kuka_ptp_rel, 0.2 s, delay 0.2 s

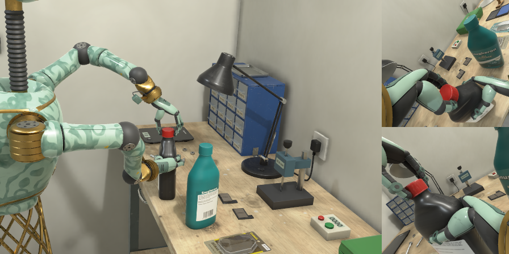R joints 90 -9 34 79 -20 59 55, 490 124 129, 29 94 -18, 95 -30 0, 55, tips 13 5 106, 18 73 107, 4 72 106. L joints 125 37 56 98 88 47 -132, 487 127 217, 0 0 -100, -96 26 0, 32, tips 13 -18 104, 18 -62 105, 3 -62 105. Torso joints 779. Camera 106 -1180 726, 31 89 -34, 95 -31 6

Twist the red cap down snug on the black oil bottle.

R: PTP_REL {A1 0.04, A2 0.05, A3 0.00, A4 0.13, A5 -0.02, A6 0.09, A7 -0.01}
R: GRIP(52.1)
R: SET_thumb({thumb_x 0.0, thumb_y -1.0, thumb_z -0.1})
R: SET_index({index_x 0.1, index_y 1.1, index_z -0.8})
R: SET_middle({middle_x 0.0, middle_y 1.4, middle_z 0.0})
L: PTP_REL {A1 0.05, A2 -0.01, A3 0.00, A4 0.09, A5 -0.05, A6 0.03, A7 0.11}
L: GRIP(16.8)
